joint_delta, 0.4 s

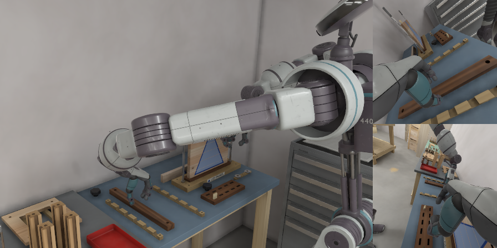R joints 105 50 -115 125 90 -33 -1, 468 -36 234, -15 6 -99, 30 95 1, 23, tips 24 28 133, 25 89 135, 9 54 93. L joints 84 55 -105 75 132 -54 -94, 657 359 53, 2 0 -100, 1 100 0, 48, tips 21 -24 154, 30 -92 155, 6 -93 154. Torso joints 555. Base. Camera -467 1262 894, 65 -68 -33, -72 -70 3

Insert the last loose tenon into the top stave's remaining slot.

R454498517535219489861501t500500500i500500500m500500500 L500500500500500500501499t500500500i500500500 B500500500
